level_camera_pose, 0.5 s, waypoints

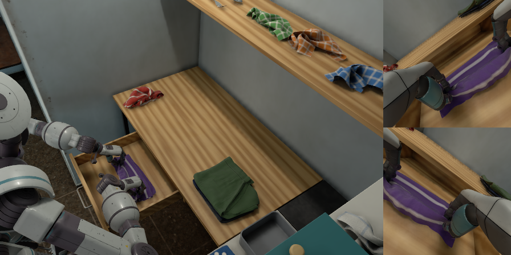R -270 1471 947, 7 100 5, 81 -8 58, 0, tips 23 51 151, 31 71 154, 6 71 154. L -397 1472 1152, 8 100 5, -88 9 -46, 0, tips 24 -50 152, 32 -71 154, 6 -69 153. Base. Camera 2212, 2 71 70, 100 -2 0
R432868487507600505581492558000t500500500i500500500m500500500 L401868538508600505412509454000t500500500i500500500m500500500 B500500500

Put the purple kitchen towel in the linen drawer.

R432868487501600501581499558000t502524490i498482493m500492497 L401868538501600501411501454000t501476490i498518493m501507497
